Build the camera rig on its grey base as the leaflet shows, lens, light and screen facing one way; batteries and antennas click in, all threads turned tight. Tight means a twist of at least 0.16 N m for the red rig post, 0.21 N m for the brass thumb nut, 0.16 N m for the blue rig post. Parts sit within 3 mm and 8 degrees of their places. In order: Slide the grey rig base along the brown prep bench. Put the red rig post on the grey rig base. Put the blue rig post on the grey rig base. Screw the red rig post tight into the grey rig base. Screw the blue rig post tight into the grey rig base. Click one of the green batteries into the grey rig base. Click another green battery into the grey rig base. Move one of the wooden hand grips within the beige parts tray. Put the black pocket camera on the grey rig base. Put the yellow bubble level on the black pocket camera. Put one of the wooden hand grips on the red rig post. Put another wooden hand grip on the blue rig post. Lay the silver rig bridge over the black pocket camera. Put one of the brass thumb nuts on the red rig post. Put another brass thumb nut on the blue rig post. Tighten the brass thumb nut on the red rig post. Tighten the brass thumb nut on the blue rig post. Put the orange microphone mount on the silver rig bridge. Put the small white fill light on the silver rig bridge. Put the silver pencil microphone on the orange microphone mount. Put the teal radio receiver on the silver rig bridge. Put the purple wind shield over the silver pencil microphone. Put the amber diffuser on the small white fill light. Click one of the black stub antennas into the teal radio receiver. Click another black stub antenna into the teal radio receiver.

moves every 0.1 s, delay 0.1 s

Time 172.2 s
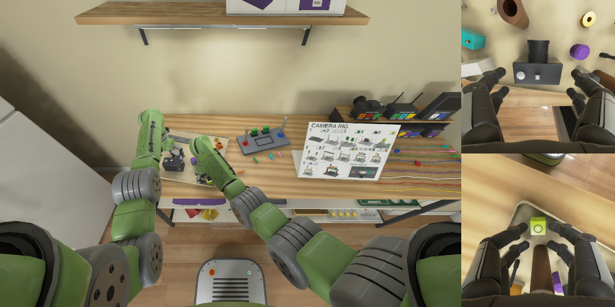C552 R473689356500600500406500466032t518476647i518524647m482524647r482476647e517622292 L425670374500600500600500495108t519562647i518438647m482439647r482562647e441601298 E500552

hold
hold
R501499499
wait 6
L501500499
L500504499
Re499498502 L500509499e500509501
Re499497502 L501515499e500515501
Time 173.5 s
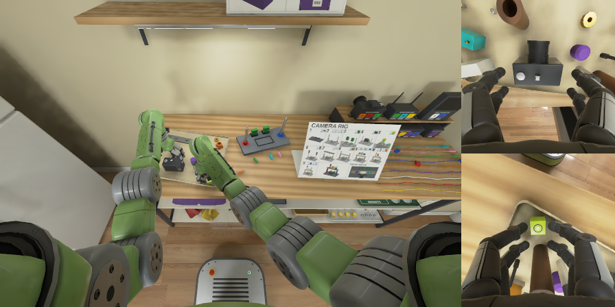C552 R473689356500600500406500466032t518476647i518524647m482524647r482476647e517621292 L425671374500600500600500495108t519562647i518438647m482438647r482562647e441603298 E500552

Re499496502 L501520498e500517501
L501518498
L501514499
L502507499
hold
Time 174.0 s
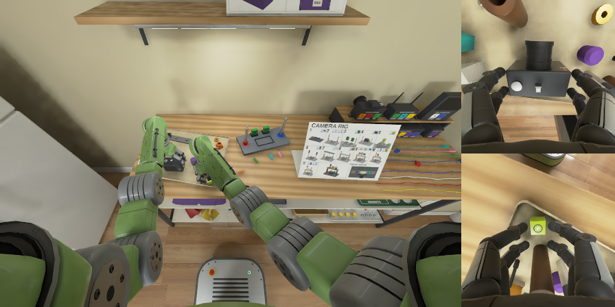C552 R473689356500600500406500466032t518476647i518524647m482524647r482476647e517621292 L425681374500600500600500495108t519562647i518438647m482438647r482562647e441608299 E500552

hold
hold
R501500499t500503500i500497500m500497500r500503500 L500500499t500495500i500501500m500501500r500498500
Rt500509500i500492500m500492500r500509500 Lt500493500i500507500m500507500r500493500
R501500498t500512500i500488500m500488500r500512500 Li500510500m500510500r500490500
Rt501508500i500491500m500492500r500508500 L501499499m500504500r500496500
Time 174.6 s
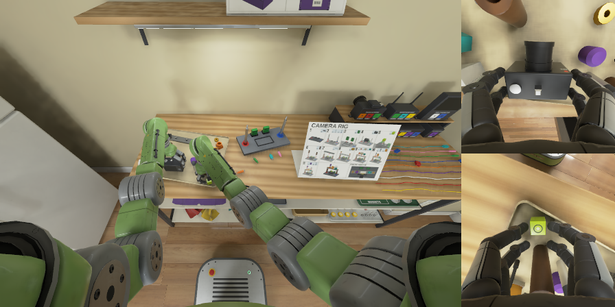C552 R473689356500600500406500466021t518482647i518519647m482518647r482483647e517621292 L425681374500600500600500495098t519557647i518443647m482443647r482557647e441608299 E500552

Rt501509496i500486495m500487495r500513495 Lt500502500i500499500m500499500r500500499
Rt500521488i500468482m500473484r500527484 Lt500488502i500519501m500520501r500479501
R501500499t500531480i500455469m500462472r500538472 Lt500472499i500541496m500543496r500457496
R502495499500499500500t500532481m500469477r500531477 L501495499t500461496i500557488m500557488r500442488
R507476500500496500500t500534480i500455469m500468477r500532477e503501500 L501474499t500462495
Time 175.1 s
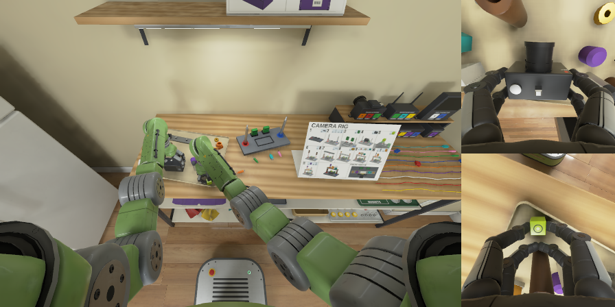C552 R473688355500600500406500465017t519484646i518517646m482505641r482495641e518621292 L425681374500600500600500495093t519555647i518445647m482445647r482554647e441608299 E500552

R515458501500490500500t500533481m500469479e508501500 L501450499m500556487
R532461501500479500500m500469478e515502499 L502440498
R547474501500470500500 L502441498
R553483502500465500500 L502454499t500465496i500554489m500554489r500446489
R553485504499464500500e513502499 L502469500t500466496i500552490m500552490r500448490e499497505
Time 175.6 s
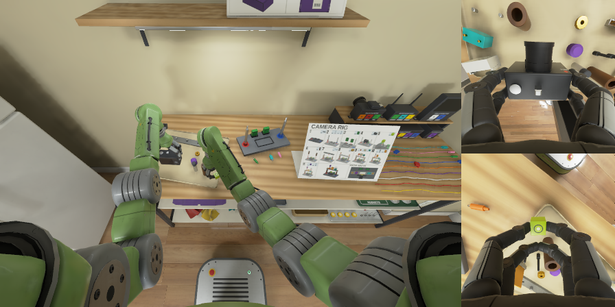C552 R491674357499600501429500430017t519484646i518517646m482505641r482495641e527625289 L425657374500600500600500495093t519555647i518445647m482445647r482554647e441598298 E500552

R553484506499464499500e511501503 L501483500t500468497i500550491m500550491r500450491e499505504
R553484505500464499500 Lt500469497i500548492m500549492r500452492e500501502
R553484504500464500500 Lm500548492
R554484503500464500500 Lt500470497r500453492
R552484502500465499500
